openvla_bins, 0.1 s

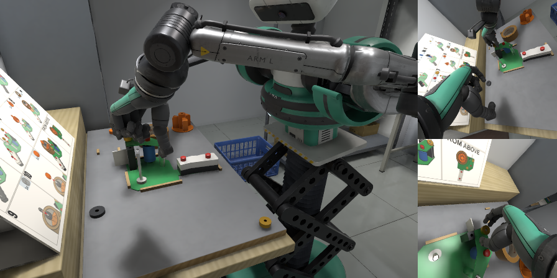R -230 -10 778, 0 90 43, -91 -17 37, 35, tips 14 22 124, 24 72 125, 6 73 126, -10 41 59, -22 41 54. L -103 17 491, 0 90 44, 67 33 -67, 37, tips 15 -11 113, 15 -83 114, 7 -44 74, -10 -40 66, -21 -39 60. Base. Camera 440, -1 -90 -43

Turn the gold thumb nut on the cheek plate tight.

128 128 129 128 90 109 96 128 128 128 128 128 128 128 128 128 128 128 128 128 128 128 128 128 128 128 128 128 99 128 128 128 128 128 128 128 128 128 128 128 128 128 128 128 128 128 128
